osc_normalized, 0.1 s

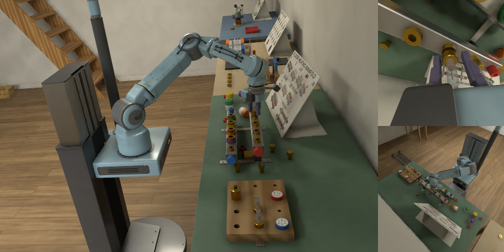R 601 28 960, 0 0 -100, -63 78 0, 37. Base. Camera 538 -1337 1591, -15 89 -44, 99 11 -11

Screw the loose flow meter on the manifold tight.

[0.011, 0.014, -0.001, 0.000, -0.001, 0.319, -0.01, 0.000, 0.000, 0.000]
